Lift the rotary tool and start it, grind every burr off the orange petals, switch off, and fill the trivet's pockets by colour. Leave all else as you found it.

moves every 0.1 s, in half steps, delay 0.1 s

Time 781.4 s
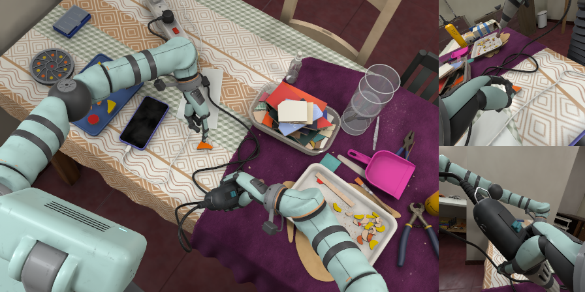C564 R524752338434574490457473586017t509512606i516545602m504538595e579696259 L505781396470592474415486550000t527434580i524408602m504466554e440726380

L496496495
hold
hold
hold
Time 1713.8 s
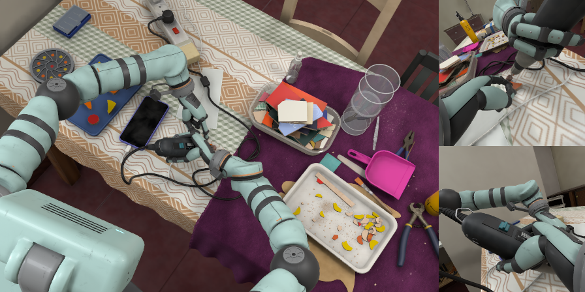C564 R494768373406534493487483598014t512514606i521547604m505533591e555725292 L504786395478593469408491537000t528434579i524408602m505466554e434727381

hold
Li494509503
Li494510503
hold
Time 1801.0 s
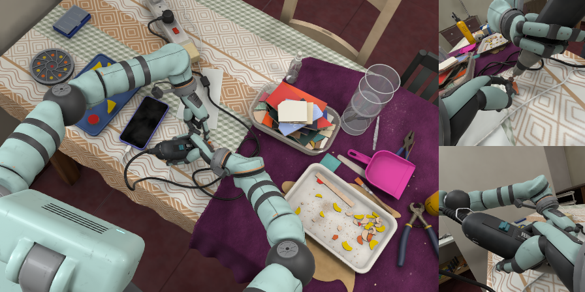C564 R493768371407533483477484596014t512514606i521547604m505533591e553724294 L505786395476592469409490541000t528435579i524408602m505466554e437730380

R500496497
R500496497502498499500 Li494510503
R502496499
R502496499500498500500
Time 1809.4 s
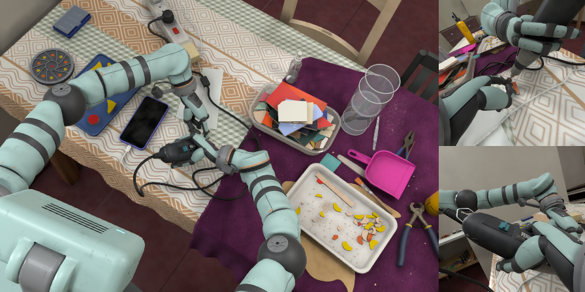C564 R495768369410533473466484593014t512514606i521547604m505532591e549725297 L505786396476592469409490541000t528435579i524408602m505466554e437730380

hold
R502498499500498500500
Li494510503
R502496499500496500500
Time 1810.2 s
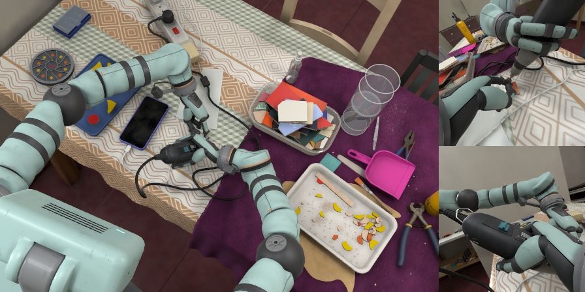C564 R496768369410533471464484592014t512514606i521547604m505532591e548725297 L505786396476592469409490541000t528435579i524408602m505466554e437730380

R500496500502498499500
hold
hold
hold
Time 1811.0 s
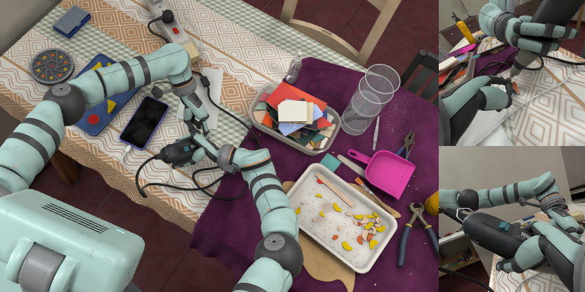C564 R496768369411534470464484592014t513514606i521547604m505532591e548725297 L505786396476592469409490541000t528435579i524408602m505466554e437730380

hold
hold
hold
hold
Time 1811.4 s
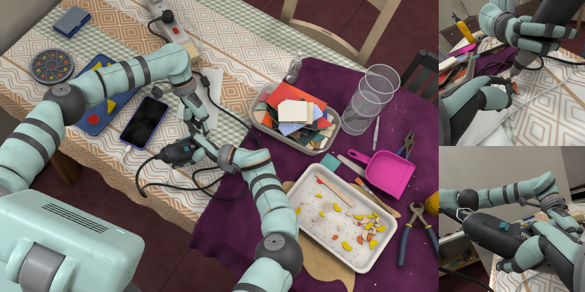C564 R496768369411534470464484592014t513514606i521547604m505532591e548725297 L505786396476592469409490541000t528435579i524408602m505466554e437730380

R502498499
hold
R500496500 Li493511503
hold
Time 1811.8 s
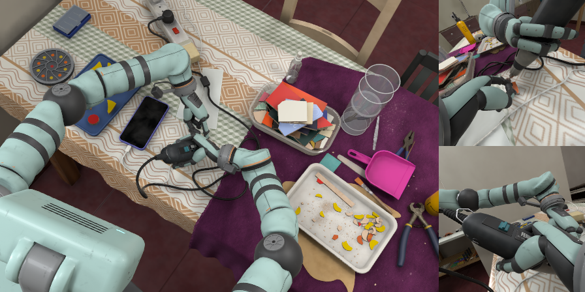C564 R496768369411534470463484592014t512514606i521547604m505532591e548725297 L505786396476592469409490541000t528435579i524408602m505466554e437730380

hold
hold
hold
hold
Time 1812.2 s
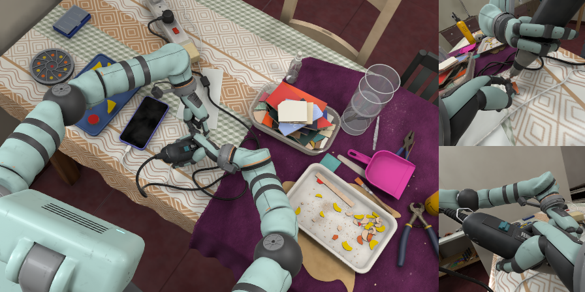C564 R496768369411534470464484592014t512514606i521547604m505532591e548725298 L505786396476592469409490541000t528435579i524408602m505466554e437730380

hold
R502496499500498500500
hold
hold
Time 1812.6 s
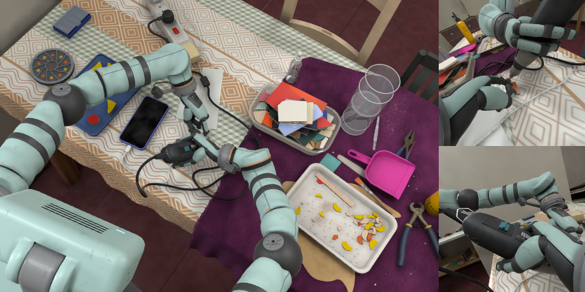C564 R496768369411534470463484592014t512514606i521547604m505532591e547725298 L505786396476592469409490541000t528435579i524408602m505466554e437730380

hold
hold
hold
hold
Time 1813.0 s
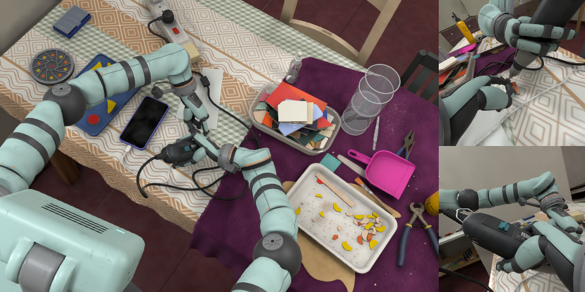C564 R496768369411534470463484592014t512514606i521547604m505532591e547725298 L505786396476592469409490541000t528435579i524408602m505466554e437730380

R500496497500498500500 Li494511503
hold
hold
hold
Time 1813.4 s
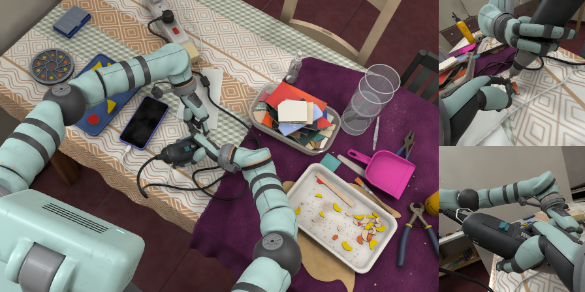C564 R496768369411534470463484591014t512514606i521547604m505532591e547725298 L505786396476592469409490541000t528435579i524408602m505466554e437730380

R502496499500498500500
hold
hold
R500496497501498502500
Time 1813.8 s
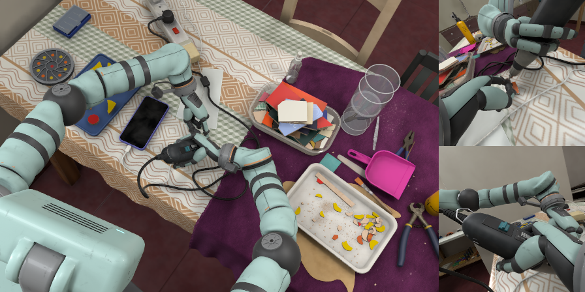C564 R496768369411534469462484591014t512514606i521547604m505532591e547725298 L505786396476592469409490541000t528435579i524408602m505466554e437730380

hold
R502496499502498499500
hold
R500496497500498500500
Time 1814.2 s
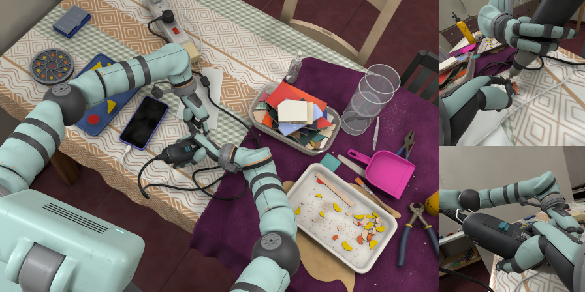C564 R497768369411534469462484591014t512514606i521547604m505532591e547726298 L505786396476592469409490541000t528435579i524408602m505466554e437730380

R500496497
R502496499500498500500 Li494510502
hold
R500496497500498500500
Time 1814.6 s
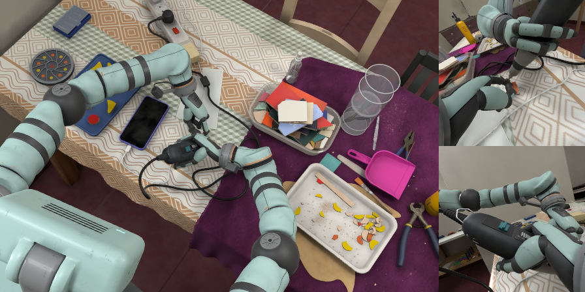C564 R497768369411534468461484591014t512514606i521547604m505532591e546726298 L505786396476592469409490541000t528435579i524408602m505466554e437730380

Li494512503
R502496499502498499500
hold
R499496498500498500500
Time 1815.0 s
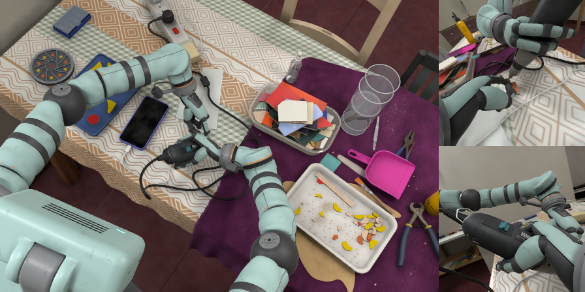C564 R497768369412534467460484590014t512514606i521547604m505532591e546726298 L505786395476592469409490541000t528435579i524408601m505466554e437730380

hold
R500496497500498500500
R500496497500496500500 Li494512504
R500496497
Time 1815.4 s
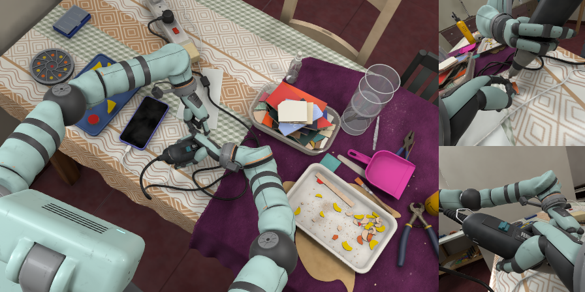C564 R497768369412534467460484590014t512514606i521547604m505532591e545726299 L505786395476592469409490541000t528435579i524408601m505466554e437730380

hold
Li494511504
hold
R502496499
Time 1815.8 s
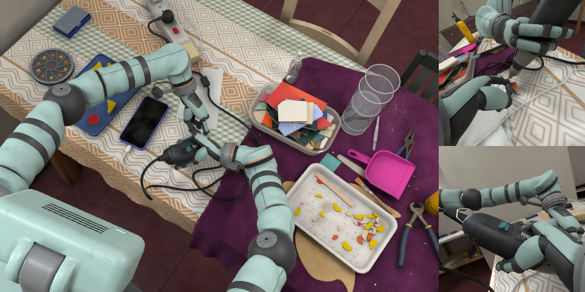C564 R497768369412534466459484590014t512514606i521547604m505532591e545726299 L505786396476592469409490541000t528435579i524408602m505466554e437730380

R502496499500496500500 Li494510503
R500496497
hold
R500494497 Li494509503
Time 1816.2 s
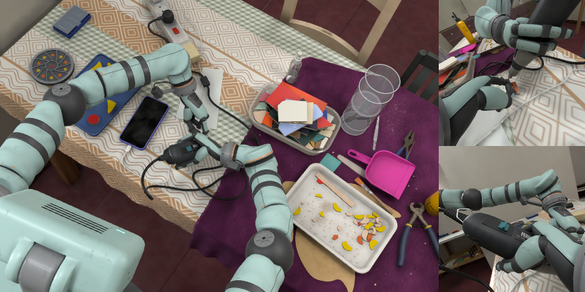C564 R497768369413534464458484589014t513514606i521547604m505532591e544727299 L505786396476592469409490541000t528435579i524408603m505466554e437730380

hold
R502496496
R502496496503496500500 Li493510503
Li493511503
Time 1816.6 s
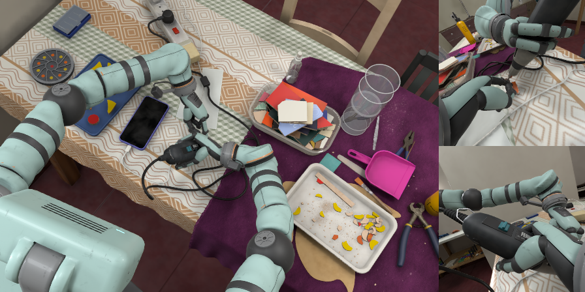C564 R497768368413534464458484589014t513514606i521547604m505532591e544726299 L505786396476592469409490541000t528435579i524407603m505466554e437730380

R502496499500498500500 Li494510502
Li494511502
Li494510502
Li494511502
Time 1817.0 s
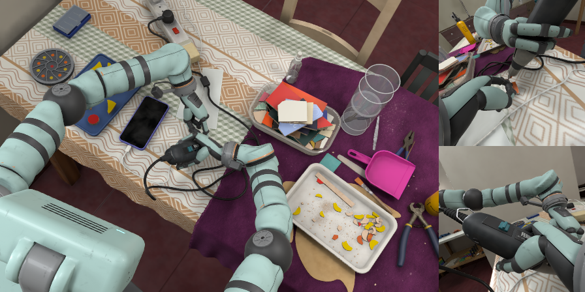C564 R498768368413534464457484589014t513514606i521547604m505532591e543727300 L505786396476592469409490541000t528435579i524408602m505466554e437730380

hold
hold
Li494512503
R499496496
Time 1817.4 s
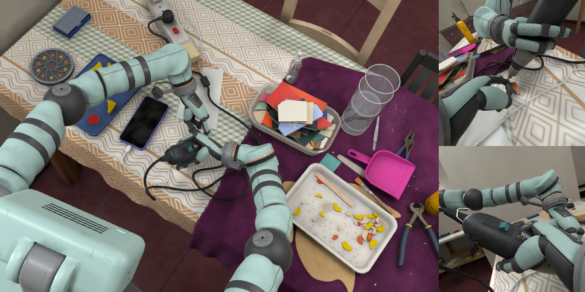C564 R498768368413534463456484589014t513514606i521547604m505532591e543727300 L505786395476592469409490541000t528435579i524408601m505466554e437730380

hold
R499494496
hold
hold
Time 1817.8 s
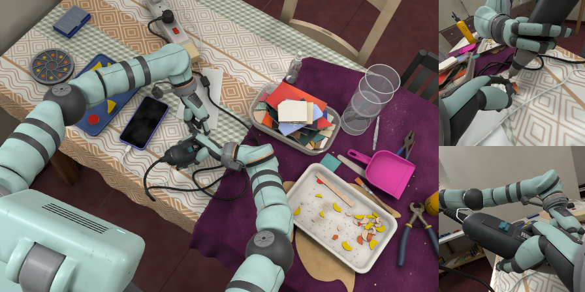C564 R498768368413534463456484589014t512514606i521547604m505532591e544727299 L505786395476592469409490541000t528435579i524408601m505466554e437730380

hold
R502496499500498500500 Li493512504
R502496499500496500500
R500496497
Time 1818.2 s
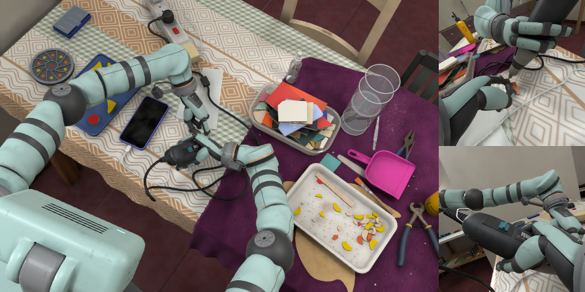C564 R498768368413533463456484588014t512514606i521547604m505532591e544727299 L505786395476592469409490541000t528435579i524408601m505466554e437730380

R502496496502496499500 Li494511504
R502496496
R500496497500498500500
hold
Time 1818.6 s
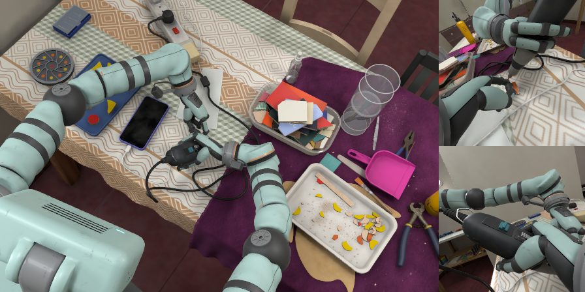C564 R498768368414534461454484587014t512514606i521547604m505532591e543727300 L505786396476592469409490541000t528435579i524408602m505466554e437730380

R500496497500498500500
hold
R500496497
R502496496500496500500
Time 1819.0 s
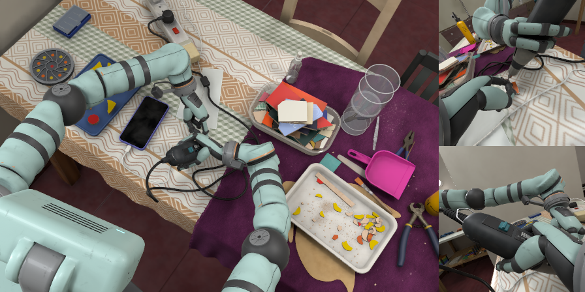C564 R498768368414534461454484587014t512514606i521547604m505532591e542727300 L505786396476592469409490541000t528435579i524408603m505466554e437730380

Li493512503
hold
Li494511502
hold
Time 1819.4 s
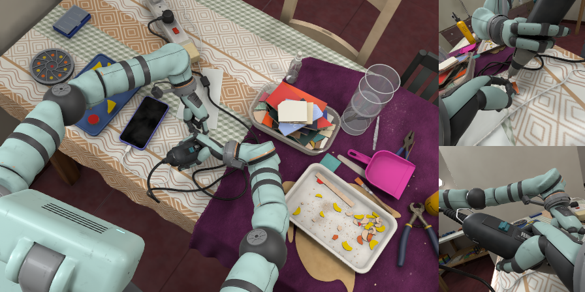C564 R499768367415534460453484587014t512514606i521547604m505532591e541728301 L505786396476592469409491541000t528435579i524408603m505466554e437730380

R500494497502498499500 Li494510502
hold
R500496497501498502500
hold
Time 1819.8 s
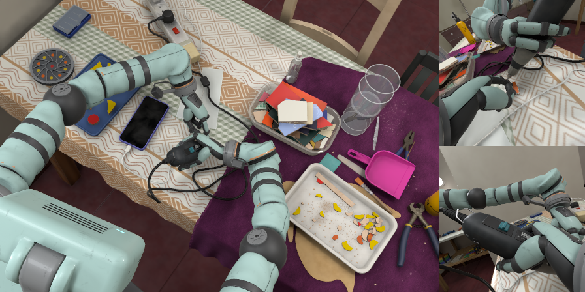C564 R499768367415534459452484586014t512514606i521547604m505532591e541728301 L505786396476592469409490541000t528435579i524408602m505466554e437730380

R502496496500498500500
hold
R500494497500496500500
Li494511503
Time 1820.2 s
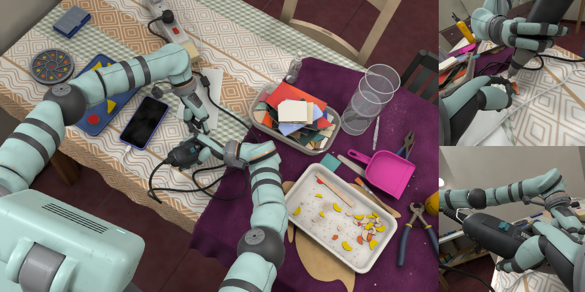C564 R499768367415533459452484586014t512514606i521547604m505532591e540728301 L505786396476592469409490541000t528435579i524408602m505466554e437730380

R499496496
hold
R499496496502498499500
hold
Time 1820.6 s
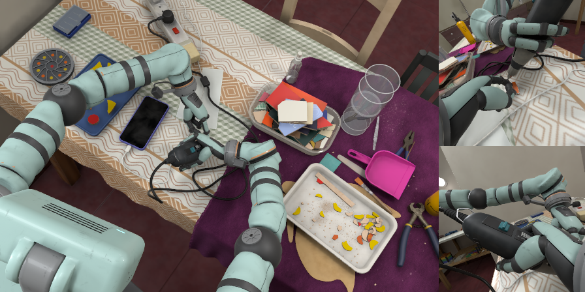C564 R499768367416533458451484586014t512514606i521547604m505532591e539729301 L505786396476592469409490541000t528435579i524408602m505466554e437730380

R500494497
R502494496500498500500
Li493512504
hold
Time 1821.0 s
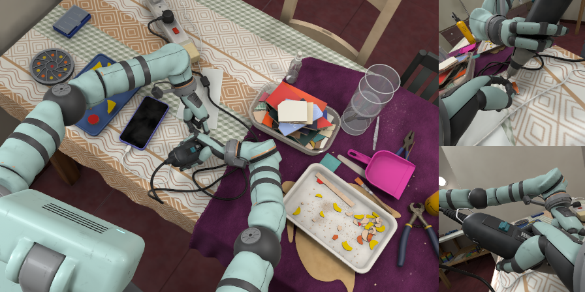C564 R499768367416534457450484585014t512514606i521547604m505532591e538729302 L505786396476592469409490541000t528435579i524408602m505466554e437730380

R500496497500498500500 Li493511504
hold
R499496496 Li494510503
Li494512503
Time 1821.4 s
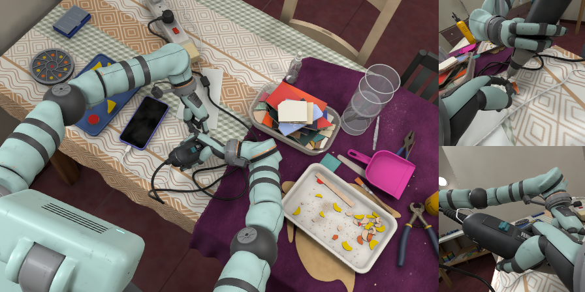C564 R500768367416534456449484585014t512514606i521547604m505532591e537730302 L505786396476592469409491541000t528435579i524408603m505466554e437730380

hold
hold
Li494511502
R500494494503498500500 Li494509502
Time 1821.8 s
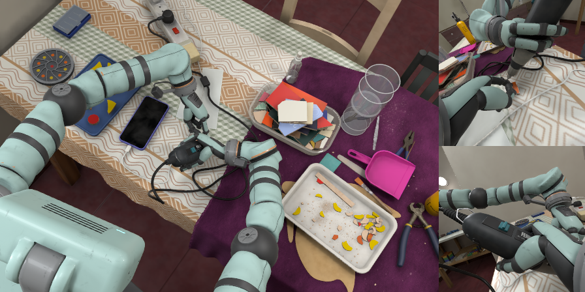C564 R500768367416534457450484585014t512514606i521547604m505532591e537730302 L505786396476592469409491541000t528435579i524408603m505466554e437730380

Li494510502
R500496497500498500500
R500496497
R499496496500498500500
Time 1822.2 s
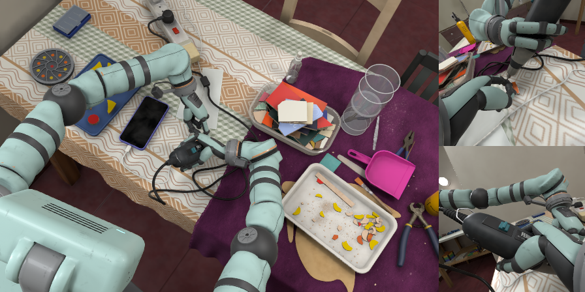C564 R500768367417534456449484584014t512514606i521547604m505532591e536730302 L505786396476592469409490541000t528435579i524408602m505466554e437730380

Li493511503
R499494496
hold
Li494512504
